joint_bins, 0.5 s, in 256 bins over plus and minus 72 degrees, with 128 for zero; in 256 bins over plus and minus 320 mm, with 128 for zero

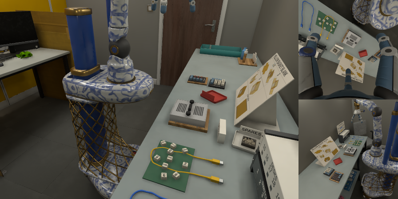R joints 2 1 -29 75 0 105 -122, 354 -178 490, 0 0 -100, 0 100 0, 142, tips 0 -82 147, 71 41 147, -71 41 147. Torso joints 548. Base. Camera 524 -875 521, -28 83 -48, 94 33 2

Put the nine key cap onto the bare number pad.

128 128 128 128 128 128 128 255 128 128 128 128 128 128 128 128 128 128 142 134 128
